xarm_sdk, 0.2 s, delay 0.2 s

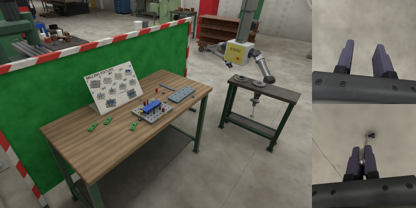R -5 -423 211, -19 -10 -98, 4 99 -11, 7. L 301 223 488, 0 -76 -65, -100 0 0, 36. Base. Camera -2423 -1284 1739, 50 65 -57, 79 -62 -1
right.set_servo_cartesian([-4.8, -422.9, 211.3, -173.7, -10.4, 176.7])
right.set_gripper_position(67)
left.set_servo_cartesian([300.5, 223.0, 488.5, 179.6, -49.7, -89.8])
left.set_gripper_position(326)
base.move(0.0, 0.0, 0.0)

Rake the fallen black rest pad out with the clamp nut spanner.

right.set_servo_cartesian([-4.4, -418.1, 211.9, -173.7, -10.3, 176.8])
right.set_gripper_position(0)
left.set_servo_cartesian([300.6, 222.8, 488.5, 179.6, -49.7, -89.8])
base.move(0.0, 0.1, 0.0)
